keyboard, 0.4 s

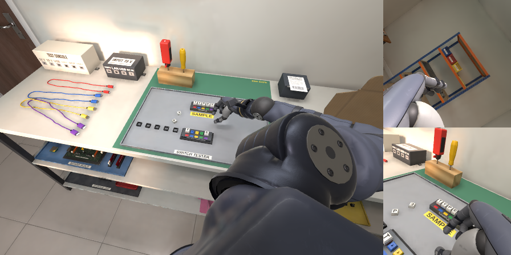R 97 547 510, -48 88 4, -16 -13 98, 13, tips 16 27 124, 15 67 126, 6 44 70, -10 40 64, -22 40 57. L -600 83 15, -61 -13 78, 79 3 62, 96, tips 15 12 123, 21 -106 124, 4 -106 125, -13 -107 122, -28 -104 102. Base. Head -52 50. Camera 1480, 0 77 64, 100 0 0

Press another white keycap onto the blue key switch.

R> d31 w50 k1 q12 l4 middle 0 0 2 ring 0 0 1
